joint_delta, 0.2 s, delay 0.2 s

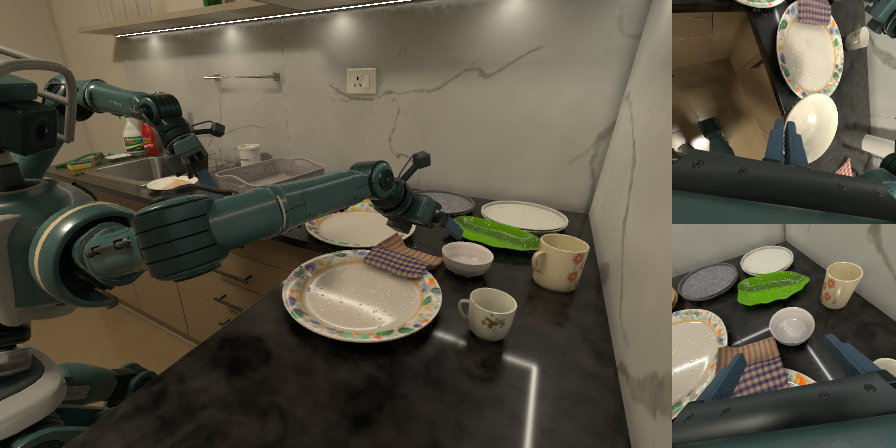R joints 24 115 -28 87 -79 38 8, 456 -671 137, 73 -31 -61, -32 -94 10, 110. L joints 144 -13 -97 81 -35 48 -123, 263 -277 192, 4 -58 -82, -51 -72 48, 4. Torso joints 249. Camera -189 -839 424, 78 48 -40, 51 -86 -2

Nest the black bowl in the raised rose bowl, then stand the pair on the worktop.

R302438666399457498597500 L499501500501500499500496
